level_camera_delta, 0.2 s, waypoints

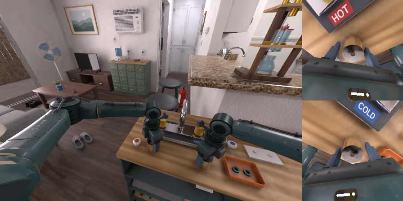R 237 460 267, -1 100 0, 89 1 46, 72. L 6 461 347, 0 100 0, 46 0 -89, 72. Base. Camera 496, 0 51 86, 100 0 0

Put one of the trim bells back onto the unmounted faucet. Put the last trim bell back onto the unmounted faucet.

R500500500500500500460 L500500500500500500460 B500500500
